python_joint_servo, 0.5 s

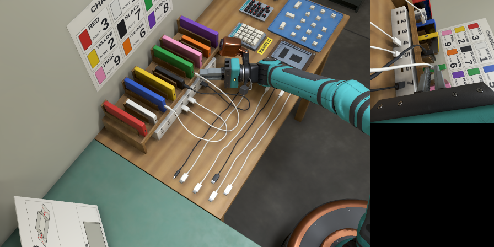R joints 30 12 116 -71 -67 138, 798 -205 111, 86 50 0, 0 0 100, 11. Camera 380 472 1199, 30 -39 -87, -86 -51 -6
arm.servo_j([0.528, 0.205, 2.022, -1.237, -1.172, 2.411])
arm.gripper.move(0.011)

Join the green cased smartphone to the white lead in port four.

arm.servo_j([0.519, 0.223, 2.000, -1.232, -1.163, 2.414])
arm.gripper.move(0.000)
